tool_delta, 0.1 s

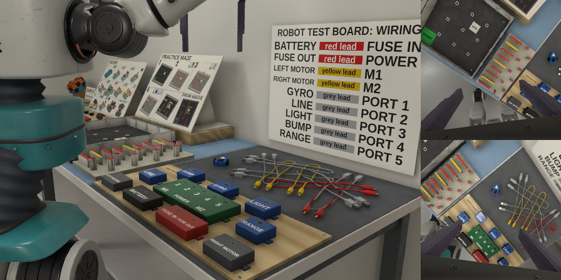R 5 16 1015, 0 100 0, 99 0 -14, 128. L -312 33 1157, 0 100 0, 99 0 -14, 128. Base. Camera 364, 0 25 97, 100 0 0

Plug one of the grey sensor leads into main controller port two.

R499501500500500500500 L500500500500500500500 B500500536
